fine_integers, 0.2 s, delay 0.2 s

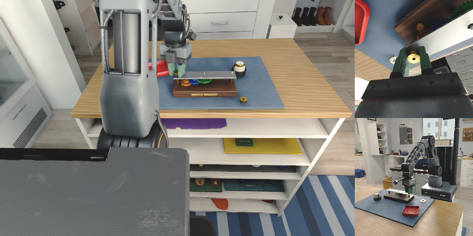R 479 -57 89, 0 0 -100, -38 -93 0, 24. Base. Camera -208 -115 503, 73 7 -68, 5 -100 -5
47907,-5697,8918,-30832,6025,12,2445,0,0,0

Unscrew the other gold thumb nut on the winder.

47906,-5694,8928,-30897,5688,12,3445,-2,0,-1
